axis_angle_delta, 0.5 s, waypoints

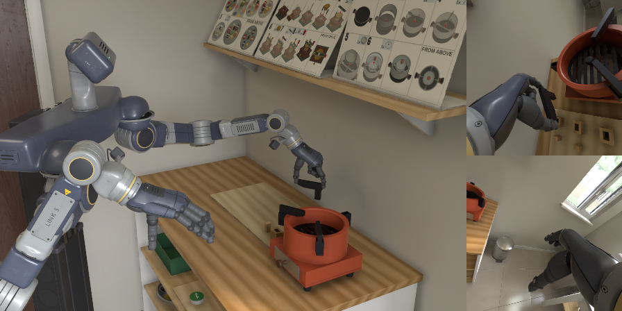R 395 -374 427, 22 10 -97, 95 18 24, 96, tips 15 -12 123, 21 106 124, 4 106 125, -13 107 122, -28 104 102. L 626 367 234, 5 11 -99, -95 30 -1, 55, tips 15 1 125, 15 -94 125, 6 -45 63, -10 -42 56, -22 -42 51. Base. Camera 658 -1204 929, -17 92 -36, 98 18 -1

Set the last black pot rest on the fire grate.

right position: 0.0 0.0 0.0; rotation: -0.10 -0.99 -0.05 0.1
left position: 6.0 -7.1 4.1; rotation: 0.00 0.02 1.00 34.2; gripper: 4.0; thumb: 0.0 -2.3 0.0; index: 0.1 2.3 0.1; middle: 0.0 0.0 0.0; ring: 0.0 0.0 0.0; little: 0.1 0.1 0.1
base: 0.0 0.0 0.0
